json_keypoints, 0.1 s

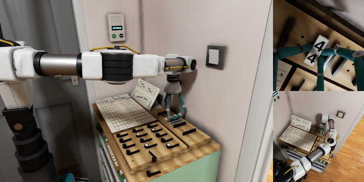R 710 -201 819, 0 0 -100, 5 -100 0, 17, tips 0 -22 199, 6 9 196, -7 10 196. Base. Camera 280 -841 1249, 33 88 -34, 93 -37 -5
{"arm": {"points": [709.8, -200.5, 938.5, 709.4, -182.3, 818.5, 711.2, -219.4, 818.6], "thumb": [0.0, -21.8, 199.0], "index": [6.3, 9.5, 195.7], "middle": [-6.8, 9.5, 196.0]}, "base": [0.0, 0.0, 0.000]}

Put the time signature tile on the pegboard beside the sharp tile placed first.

{"arm": {"points": [710.3, -200.8, 955.0, 710.2, -190.1, 835.0, 711.3, -212.1, 835.1], "thumb": [0.0, -3.7, 193.5], "index": [-1.8, -0.5, 191.6], "middle": [1.4, -0.4, 191.8]}, "base": [0.0, 0.2, 0.000]}
